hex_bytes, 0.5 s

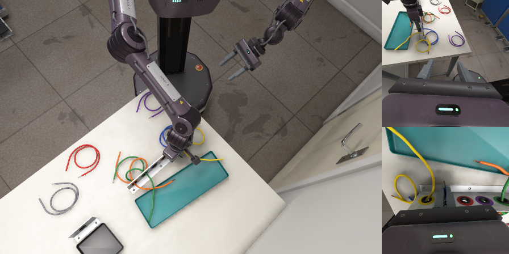R 47 1092 280, 0 100 0, -65 0 -76, 5. L 228 948 571, -70 61 -37, -47 0 88, 60. Camera 1136, 9 94 33, 100 -9 0

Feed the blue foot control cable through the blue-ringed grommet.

9A98AA7EF7C49D99C0FFF800800800800800800752
